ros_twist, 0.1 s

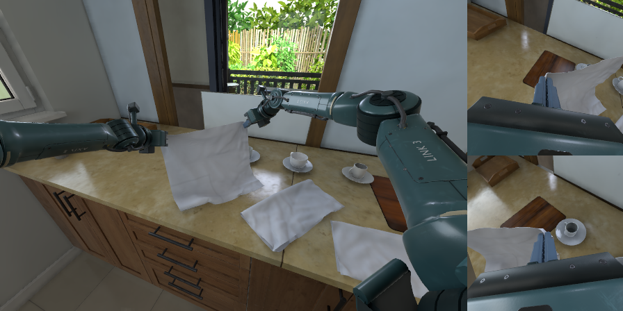R 734 -389 255, 74 17 -65, 23 -97 0, 2. L 733 -48 254, 76 -43 -48, -48 -88 1, 2. Head -25 31. Camera 111 -38 532, 78 -36 -52, -42 -91 0

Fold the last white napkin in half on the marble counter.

right_twist: {linear: {x: 0.128, y: 0.003, z: -0.087}, angular: {x: 0.05, y: -0.16, z: -0.35}}
right_gripper: {position: 0.000}
left_twist: {linear: {x: 0.127, y: -0.004, z: -0.082}, angular: {x: -0.22, y: -0.37, z: 0.18}}
left_gripper: {position: 0.000}
head: {pan: 0.00, tilt: 0.00}
